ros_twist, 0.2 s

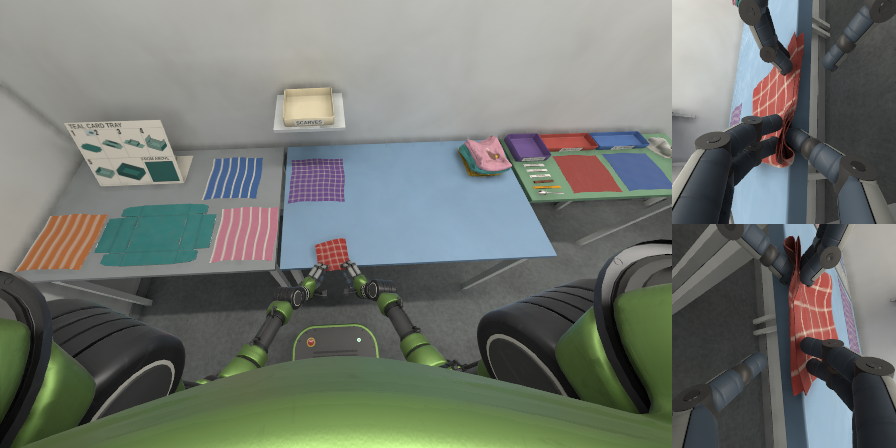R 402 -55 753, 74 51 -45, 53 -1 85, 33, tips 0 -25 145, 12 23 146, -12 28 147. L 405 33 774, 77 -53 -36, -42 1 -91, 2, tips 0 10 145, 12 -10 146, -12 -9 146. Base. Camera 96 -3 1733, 48 -2 -88, -4 -100 0

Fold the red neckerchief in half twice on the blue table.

right_twist: {linear: {x: -0.001, y: -0.003, z: 0.001}, angular: {x: -0.01, y: -0.15, z: 0.00}}
right_gripper: {position: 0.029}
right_thumb: {thumb_x: 0.000, thumb_y: 0.000, thumb_z: 0.000}
right_index: {index_x: 0.000, index_y: 0.000, index_z: 0.000}
right_middle: {middle_x: 0.000, middle_y: -0.011, middle_z: 0.002}
left_twist: {linear: {x: 0.000, y: 0.000, z: 0.000}, angular: {x: 0.00, y: 0.00, z: 0.00}}
left_gripper: {position: 0.001}
left_thumb: {thumb_x: 0.000, thumb_y: 0.000, thumb_z: 0.000}
left_index: {index_x: 0.000, index_y: 0.000, index_z: 0.000}
left_middle: {middle_x: 0.000, middle_y: 0.000, middle_z: 0.000}
cmd_vel: {linear: {x: 0.000, y: 0.000}, angular: {z: 0.00}}
